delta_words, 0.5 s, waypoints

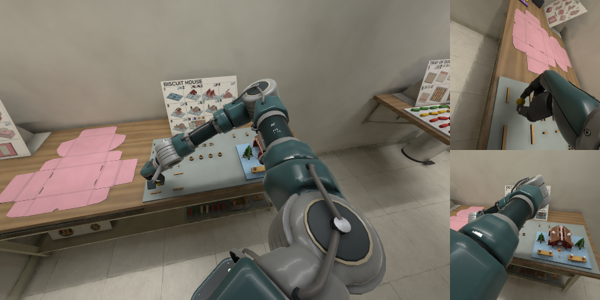R -281 561 312, 0 100 1, -98 0 19, 6, tips 15 30 124, 16 58 126, 6 44 66, -10 42 58, -21 41 53. Base. Head -43 49. Camera 631, 0 75 66, 100 0 0

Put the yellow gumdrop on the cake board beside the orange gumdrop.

R right 82 up 11 away 14 cw 22 close 6t501508498i501492498m500500500r500500500l500500500 B500500500 E500500
